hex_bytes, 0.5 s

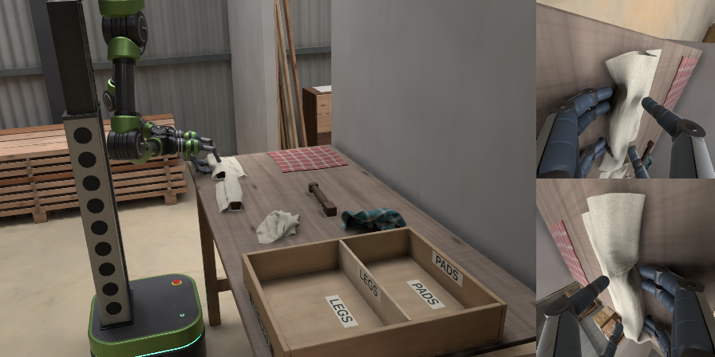R -257 652 1933, 66 71 23, -72 69 -9, 43, tips 0 -31 145, 12 27 146, -12 30 147. L -280 653 2041, 69 72 8, 69 -69 23, 42, tips 0 31 146, 12 -26 146, -12 -29 146. Base. Camera 685, -2 35 94, 100 4 0

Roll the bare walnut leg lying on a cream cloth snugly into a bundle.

7FA7CD7C98008008009B380080080080082980E8007F27FF7F48347CC8008008009838008008008007DB8048007F1808800800800
